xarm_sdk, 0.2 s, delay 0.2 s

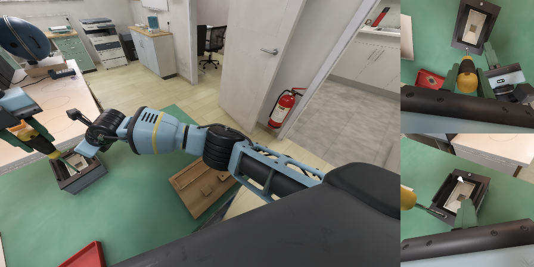R 559 275 118, 32 71 -63, 91 -41 -1, 0. L 500 301 238, -1 1 -100, 57 -82 -1, 33. Base. Head -18 47. Camera 167 -25 499, 65 -21 -73, -31 -95 0
right.set_servo_cartesian([559.5, 275.1, 118.3, -179.5, -51.1, 65.3])
right.set_gripper_position(0)
left.set_servo_cartesian([499.7, 300.5, 237.5, -179.5, 0.2, 34.9])
left.set_gripper_position(255)
base.move(0.0, 0.0, 0.0)
head.move(-17.9, 46.7)

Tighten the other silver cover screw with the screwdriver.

right.set_servo_cartesian([559.5, 275.1, 118.2, -179.5, -51.1, 65.3])
right.set_gripper_position(3)
left.set_servo_cartesian([502.6, 299.7, 238.1, -179.6, -0.3, 89.0])
left.set_gripper_position(2)
head.move(-17.7, 46.8)
